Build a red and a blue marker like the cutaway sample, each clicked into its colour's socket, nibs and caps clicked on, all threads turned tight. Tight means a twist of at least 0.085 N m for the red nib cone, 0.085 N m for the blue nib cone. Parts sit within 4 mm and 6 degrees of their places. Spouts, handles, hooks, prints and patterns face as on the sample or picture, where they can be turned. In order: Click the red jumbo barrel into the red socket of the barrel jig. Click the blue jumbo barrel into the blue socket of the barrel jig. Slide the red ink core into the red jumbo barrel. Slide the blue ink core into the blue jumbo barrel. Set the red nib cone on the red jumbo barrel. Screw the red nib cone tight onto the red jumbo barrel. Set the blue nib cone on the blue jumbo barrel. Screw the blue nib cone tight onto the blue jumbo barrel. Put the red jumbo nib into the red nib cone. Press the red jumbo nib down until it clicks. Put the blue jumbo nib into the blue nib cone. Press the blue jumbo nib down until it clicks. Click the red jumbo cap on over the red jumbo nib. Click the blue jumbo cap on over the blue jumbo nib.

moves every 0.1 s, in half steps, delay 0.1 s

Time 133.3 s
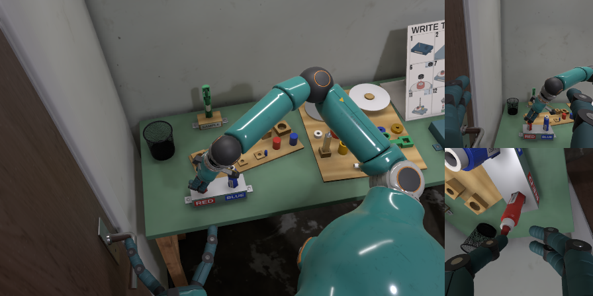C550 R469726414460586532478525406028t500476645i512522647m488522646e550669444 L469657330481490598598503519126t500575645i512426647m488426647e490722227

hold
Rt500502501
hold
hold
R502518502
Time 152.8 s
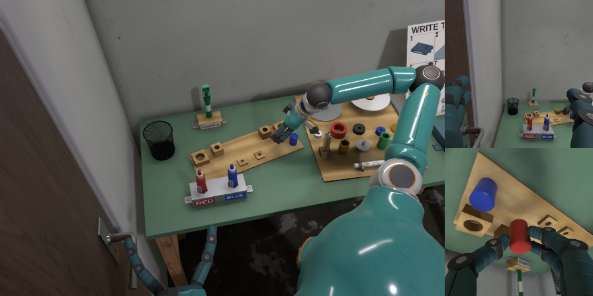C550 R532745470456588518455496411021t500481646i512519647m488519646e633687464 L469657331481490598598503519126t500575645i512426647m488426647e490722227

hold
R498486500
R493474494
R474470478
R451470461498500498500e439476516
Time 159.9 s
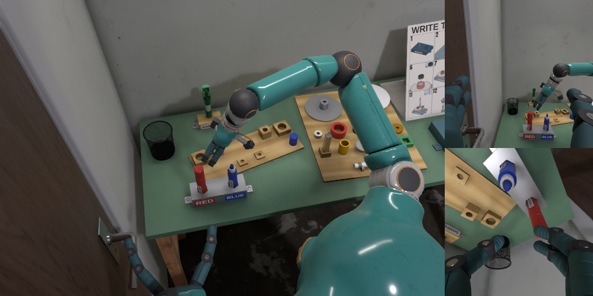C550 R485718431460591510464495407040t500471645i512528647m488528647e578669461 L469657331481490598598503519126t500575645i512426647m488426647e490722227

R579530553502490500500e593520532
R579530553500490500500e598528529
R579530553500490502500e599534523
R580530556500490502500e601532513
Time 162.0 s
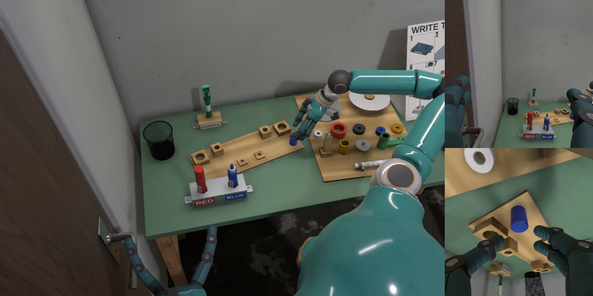C550 R548745475453588501491496400040t500471645i512528647m488528647e648690456 L469657331481490598598503519126t500575645i512426647m488426647e490722227

R496530499
R500538500
R502534500
R500524500
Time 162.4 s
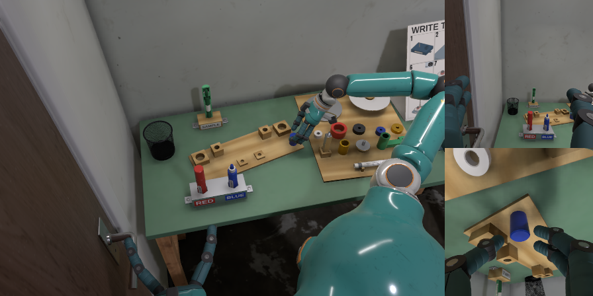C550 R547752475453588500491495401040t500471645i512528647m488528647e647690456 L469657331481490598598503519126t500575645i512426647m488426647e490722227

R500512500
hold
hold
hold
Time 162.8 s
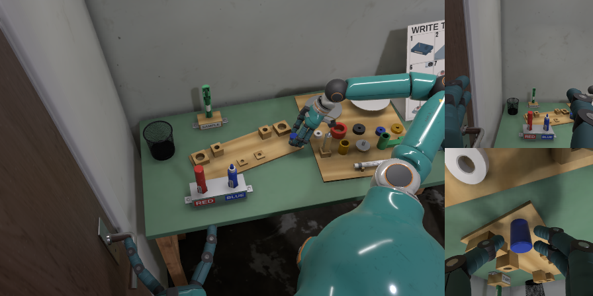C550 R547754475453588500491495401040t500471645i512528647m488528647e646690456 L469657331481490598598503519126t500575645i512426647m488426647e490722227

Rt500504500i500495500m500495500
hold
Ri500495500m500495500
Rt500504501i500495500m500495500
Rt500504500i500495500m500495500
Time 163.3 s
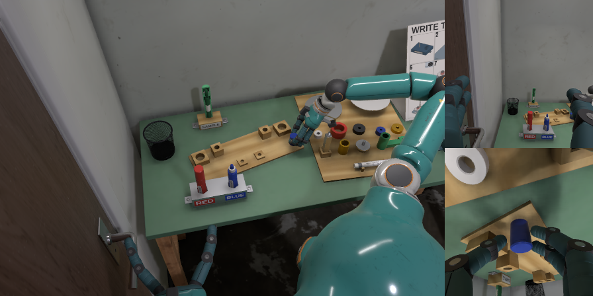C550 R547754475453588500491495401030t500476645i512523647m488522646e646690456 L469657331481490598598503519126t500575645i512426647m488426647e490722227

Rt500504500i500495500m500495500
Rt500505500i500495500m500495500
Ri500495500m500495500
Rt500501500i500499500m500499500
Rt500504498i500497498m500497498
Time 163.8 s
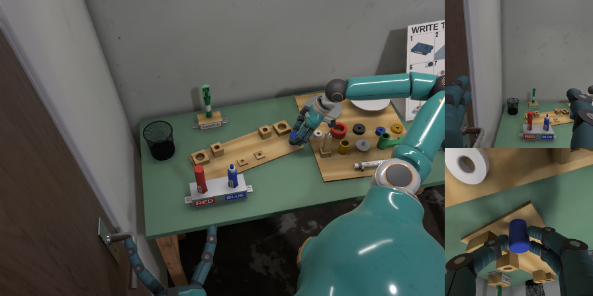C550 R547754475453588500491495401022t500479646i512518647m488518647e646690456 L469657331481490598598503519126t500575645i512426647m488426647e490722227

Rt500507497i500495498m500495498
Rt500509497i500493498m500494498
R500496500
R500488500i500493498m500494498e502508500
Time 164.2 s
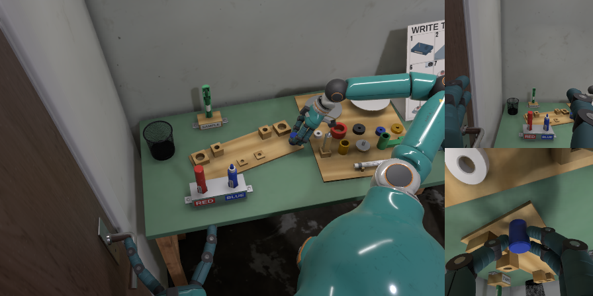C550 R547754475453588500491495401021t500480645i512518647m488518646e646690456 L469657331481490598598503519126t500575645i512426647m488426647e490722227

R500478500
R498464500
R500462500
R500468500
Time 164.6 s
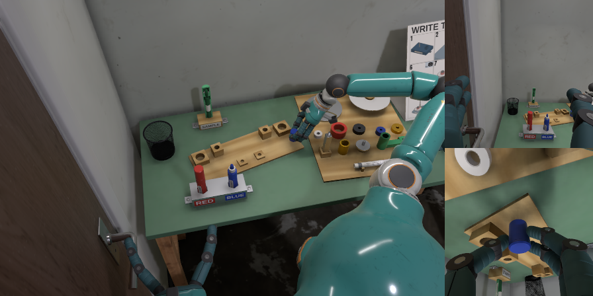C550 R547748475453588500491495401021t500480645i512518647m488517646e647691456 L469657331481490598598503519126t500575645i512426647m488426647e490722227

R500478500
hold
hold
hold
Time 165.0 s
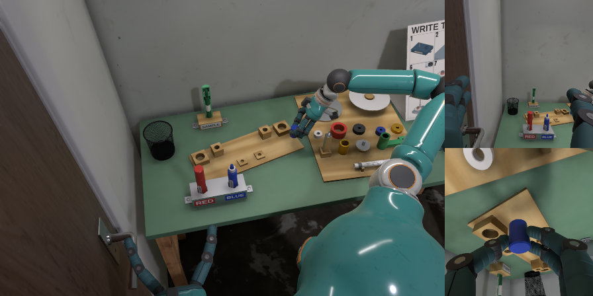C550 R547745475453588500491495401021t500480645i512518647m488517646e647691456 L469657331481490598598503519126t500575645i512426647m488426647e490722227

R498486498
R493474494
R470468475
R448466454498500498500
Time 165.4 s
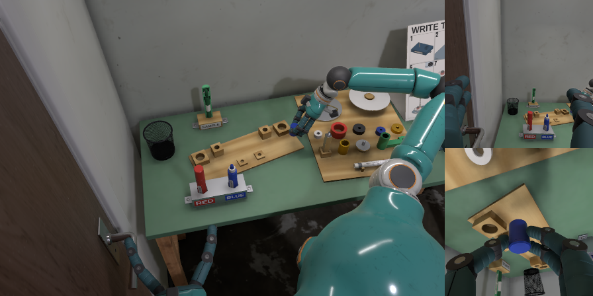C550 R545740472453588500491495401021t500480645i512518647m488517646e645690457 L469657331481490598598503519126t500575645i512426647m488426647e490722227

R435466441
R430466436
R428464434500498498500
R428464432
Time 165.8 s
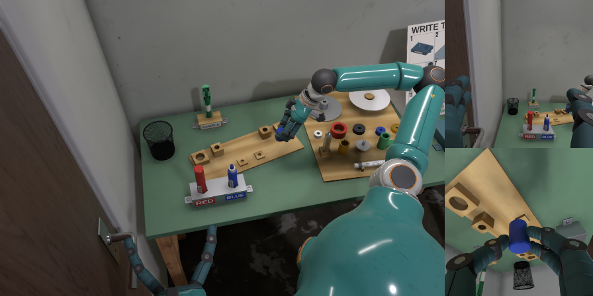C550 R530732459455589500491495400021t500480645i512518647m488517646e631685464 L469657331481490598598503519126t500575645i512426647m488426647e490722227

R428464434e414466519
R428464434e408462511
R428464434498500500500e407464507
R428466434498500498500e404464500
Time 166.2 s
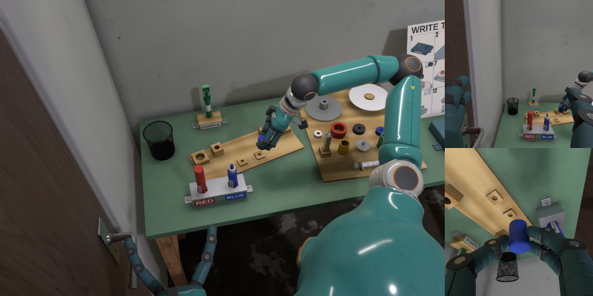C550 R514725444456590500491495400021t500480645i512518647m488517646e611678467 L469657331481490598598503519126t500575645i512426647m488426647e490722227

R428466434e406460491
R430464436
R433466439500500500500
R442476447
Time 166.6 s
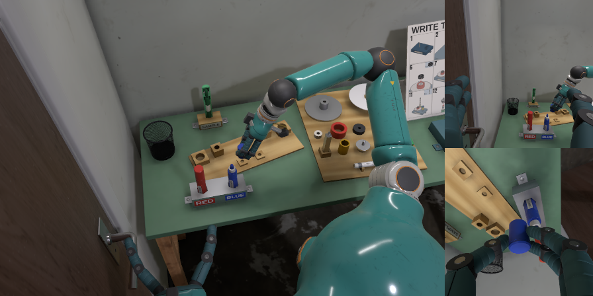C550 R499717430457590500491496400021t500480645i512518647m488517646e591670464 L469657331481490598598503519126t500575645i512426647m488426647e490722227

R462496466
R484516487500500500500
R496516497
hold
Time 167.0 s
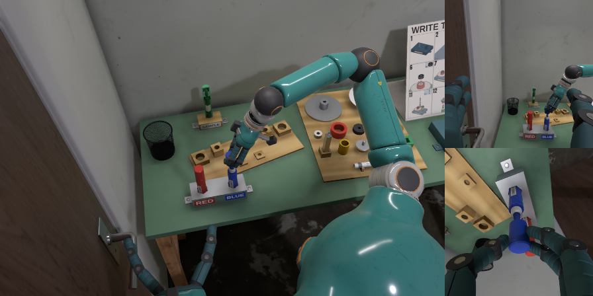C550 R494718425457590500491496400021t500480645i512518647m488517646e584669463 L469657331481490598598503519126t500575645i512426647m488426647e490722227

hold
R504506501
R506512501502500500500
R504518501
R500524500
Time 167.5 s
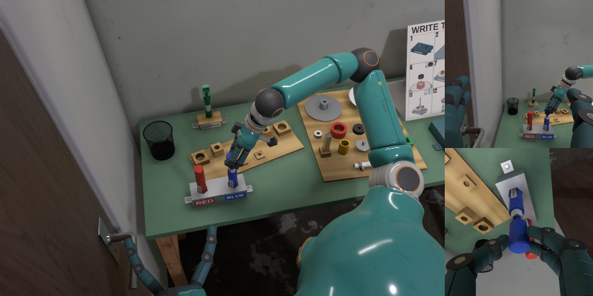C550 R494720425457590501491497400021t500480645i512518647m488517646e584670463 L469657331481490598598503519126t500575645i512426647m488426647e490722227

R500522500e498498498
R500518500e498498498
R500512500
R500512500
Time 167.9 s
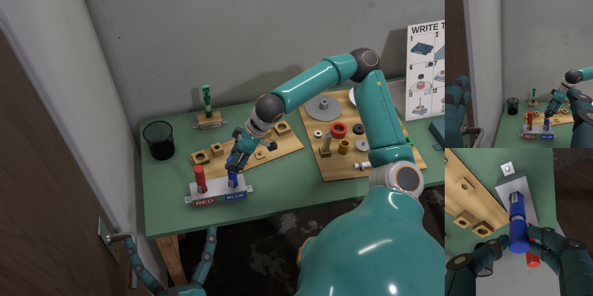C550 R494724425457590501491497400021t500480645i512518647m488517646e584671463 L469657331481490598598503519126t500575645i512426647m488426647e490722227

R500506500
R500502500500500498500
R500500500
hold
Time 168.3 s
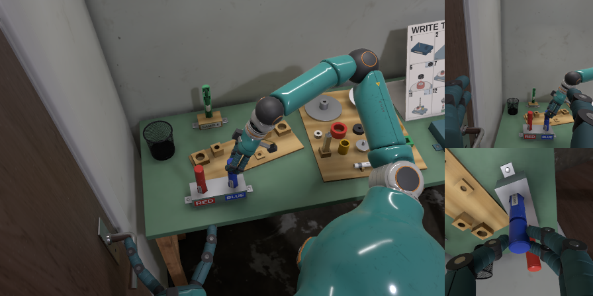C550 R494725425458591501491497400021t500480645i512518647m488517646e584671463 L469657331481490598598503519126t500575645i512426647m488426647e490722227

R500502500t500511496i500491497m500492498
R500508500t500521491i500483493m500485495
R500516500t500530485i500476489m500477491
R500520500t500529484i500476489m500477490
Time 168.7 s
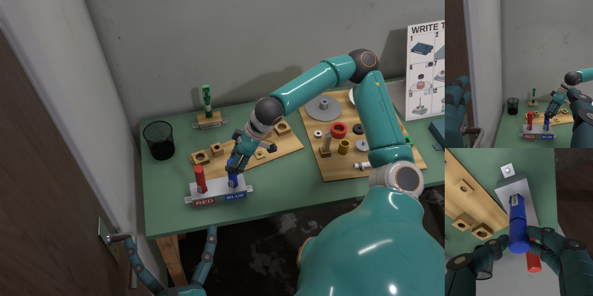C550 R494727425458591501491497400019t500481645i512517646m488517646e583671464 L469657331481490598598503519126t500575645i512426647m488426647e490722227

R502524498t500529484i500476489
R502530500t500529485
R502536500
hold
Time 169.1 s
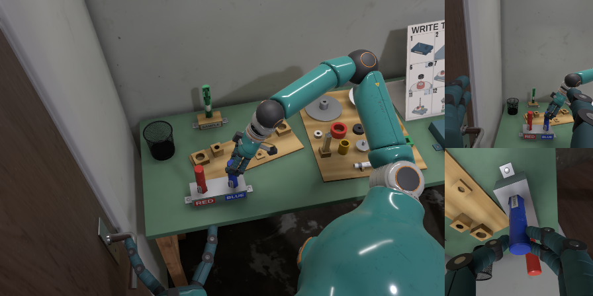C550 R494728425456590501491497400018t500482644i512517645m488516646e584672464 L469657330481490598598503519126t500575645i512426647m488426647e490722227

hold
R502524502
R502514502
R502504500
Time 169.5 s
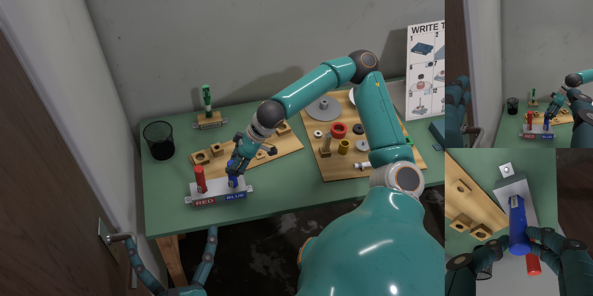C550 R494728425456590501491497400018t500482644i512517645m488516646e584672464 L469657330481490598598503519126t500575645i512426647m488426647e490722227

R502496500
R500496500
hold
hold
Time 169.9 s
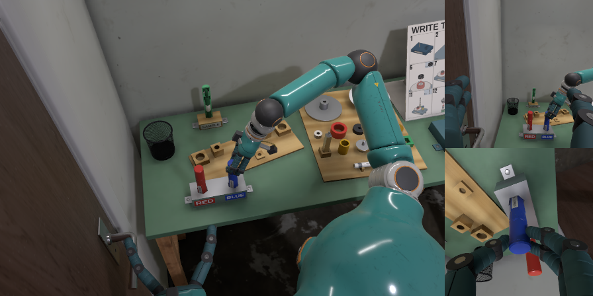C550 R495727425458591501491497400018t500482644i512517646m488516646e583672464 L469657331481490598598503519126t500575645i512426647m488426647e490722227

hold
R500504500
R500510500
hold
hold
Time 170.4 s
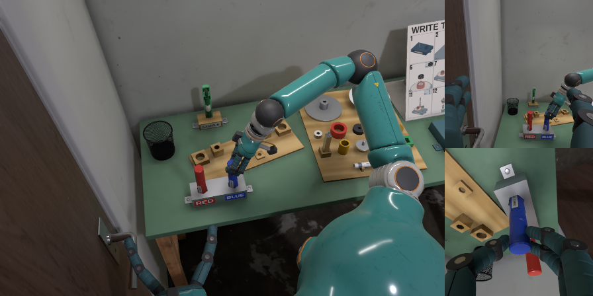C550 R494727425457590501491497400018t500482644i512517646m488516646e583672464 L469657331481490598598503519126t500575645i512426647m488426647e490722227

hold
Rt500515494i500488496m500488496
R500506500t500499500i500499500m500499500
R500504500t500499500i500501500m500501500
R500500502t500498500i500503500m500503500
R500488502t500498500i500504500m500504500
R500470500t500492500i500509500m500510500e506484493
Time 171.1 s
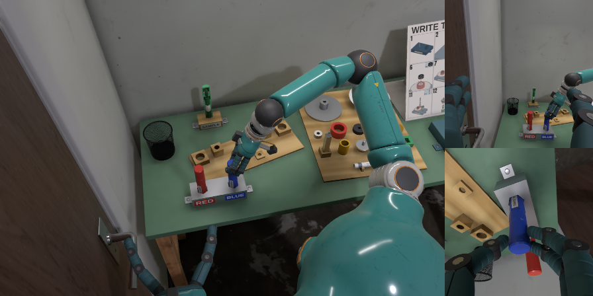C550 R494726425458591501491497400025t500478645i512520646m488520646e583672464 L469657331481490598598503519126t500575645i512426647m488426647e490722227

R502444500t500483500i500518500m500518500e509474488
R508428500t500482500i500519500m500520500
R529430496m500514500
R553446493
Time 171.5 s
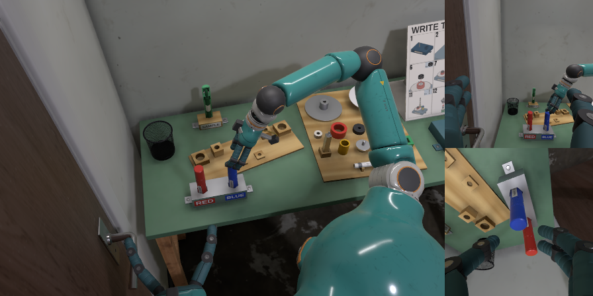C550 R497713425458591501491497400060t500461645i512538646m488538647e587667462 L469657331481490598598503519126t500575645i512426647m488426647e490722227

R571462492t500497501m500503500
R575476491
R561486492
R540490496
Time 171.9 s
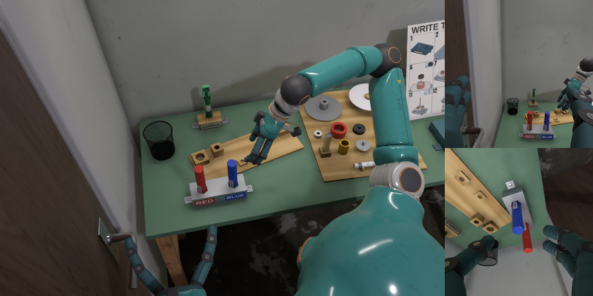C550 R512707423457590501491497400066t500458646i512540646m488541647e599667463 L469657331482490598598503519126t500575645i512426647m488426647e490722227

R519494498i500501501
hold
hold
hold
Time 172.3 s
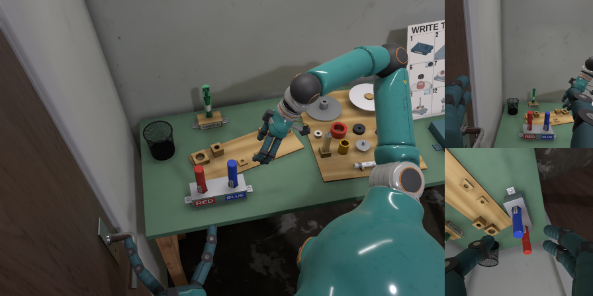C550 R515706423458591501491497400066t500458646i512542647m488541647e601667463 L469657331481490598598503519126t500575645i512426647m488426647e490722227

hold
hold
hold
hold
